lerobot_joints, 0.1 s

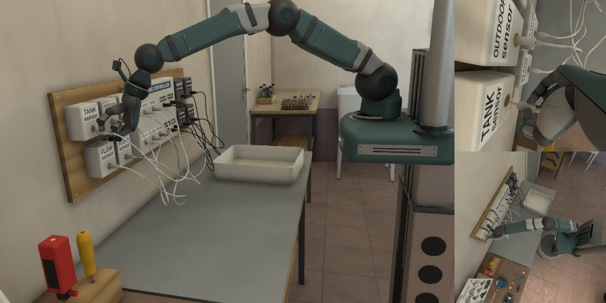R joints -26 50 59 41 147, 757 347 356, 61 66 -45, -7 -52 -85, 1, tips 18 34 106, 19 56 108, 6 45 65. Torso joints 757. Base. Camera 173 1136 566, 28 -92 -28, -96 -28 -5
{"j1.pos": -26.0, "j2.pos": 50.3, "j3.pos": 59.4, "j4.pos": 40.9, "j5.pos": 147.3, "grip.pos": 1, "thumb_x.pos": 18.2, "thumb_y.pos": 34.0, "thumb_z.pos": 106.5, "index_x.pos": 19.1, "index_y.pos": 55.9, "index_z.pos": 107.9, "middle_x.pos": 6.0, "middle_y.pos": 44.6, "middle_z.pos": 64.8, "t1.pos": 756.9, "forward.pos": 0.0, "left.pos": 0.0, "turn_left.pos": 0.0}

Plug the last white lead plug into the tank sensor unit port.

{"j1.pos": -25.7, "j2.pos": 51.7, "j3.pos": 56.9, "j4.pos": 42.2, "j5.pos": 147.1, "grip.pos": 0, "thumb_x.pos": 18.1, "thumb_y.pos": 37.0, "thumb_z.pos": 104.6, "index_x.pos": 19.6, "index_y.pos": 52.2, "index_z.pos": 106.0, "middle_x.pos": 6.0, "middle_y.pos": 44.6, "middle_z.pos": 65.0, "t1.pos": 756.9, "forward.pos": 0.0, "left.pos": 0.0, "turn_left.pos": 0.0}
